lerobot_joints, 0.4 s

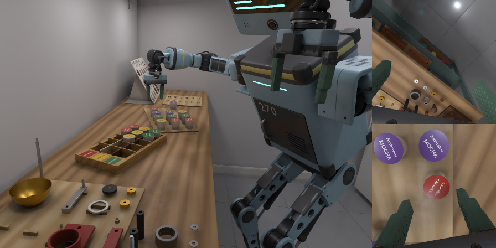R joints 104 92 -67 98 -89 95 -85, 399 -584 116, -1 -1 -100, 100 2 -1, 59. L joints 18 127 42 114 132 -94 44, 385 311 327, 0 0 -100, 0 100 0, 110. Torso joints 340. Base. Camera 821 704 421, -41 -86 -31, -91 41 5
{"right_j1.pos": 103.5, "right_j2.pos": 92.0, "right_j3.pos": -66.9, "right_j4.pos": 98.1, "right_j5.pos": -89.2, "right_j6.pos": 95.5, "right_j7.pos": -85.0, "right_grip.pos": 54, "left_j1.pos": 17.6, "left_j2.pos": 126.9, "left_j3.pos": 41.7, "left_j4.pos": 114.2, "left_j5.pos": 132.0, "left_j6.pos": -93.8, "left_j7.pos": 43.9, "left_grip.pos": 100, "t1.pos": 339.6, "forward.pos": 0.0, "left.pos": 0.0, "turn_left.pos": 0.0}

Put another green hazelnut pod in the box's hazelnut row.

{"right_j1.pos": 103.5, "right_j2.pos": 92.0, "right_j3.pos": -67.0, "right_j4.pos": 98.0, "right_j5.pos": -89.2, "right_j6.pos": 95.5, "right_j7.pos": -85.1, "right_grip.pos": 54, "left_j1.pos": 17.6, "left_j2.pos": 127.0, "left_j3.pos": 41.7, "left_j4.pos": 114.2, "left_j5.pos": 132.1, "left_j6.pos": -93.7, "left_j7.pos": 44.0, "left_grip.pos": 100, "t1.pos": 339.6, "forward.pos": 27.1, "left.pos": 64.9, "turn_left.pos": -1.9}
